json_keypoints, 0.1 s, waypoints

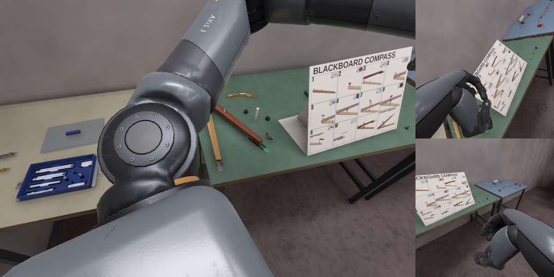R 564 -150 244, -12 49 -86, 97 26 1, 35, tips 16 21 124, 26 72 125, 6 72 125, -13 40 67. L 559 152 362, 3 1 -100, -65 -76 -3, 5, tips 17 -30 107, 25 -58 108, 6 -44 69, -13 -41 61. Base. Head 64 50. Camera 85 69 569, 29 58 -76, 90 -45 0
{"right": {"points": [578.9, -208.9, 347.6, 538.0, -157.6, 243.5, 590.6, -143.3, 244.2], "thumb": [16.3, 20.9, 123.8], "index": [25.8, 72.2, 124.9], "middle": [5.6, 71.5, 124.6], "ring": [-13.1, 40.2, 66.6]}, "left": {"points": [555.0, 149.9, 482.1, 550.5, 142.2, 361.8, 566.8, 161.1, 362.6], "thumb": [17.2, -29.6, 107.5], "index": [25.0, -58.4, 108.4], "middle": [5.6, -43.7, 69.1], "ring": [-13.3, -41.2, 61.2]}, "base": [0.0, 0.0, 0.000], "head": [1.109, 0.869]}

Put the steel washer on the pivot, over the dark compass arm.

{"right": {"points": [578.5, -208.5, 348.1, 537.7, -157.3, 243.9, 590.7, -143.0, 244.6], "thumb": [16.4, 20.3, 124.0], "index": [25.5, 72.3, 124.9], "ring": [-13.2, 40.2, 66.0]}, "left": {"points": [554.5, 149.7, 482.3, 551.1, 143.2, 362.0, 565.6, 160.1, 362.7], "thumb": [17.7, -31.1, 106.5], "index": [25.0, -56.1, 107.5], "middle": [5.6, -43.7, 69.2], "ring": [-13.3, -41.2, 61.3]}, "base": [0.3, 0.0, 0.176], "head": [1.106, 0.868]}
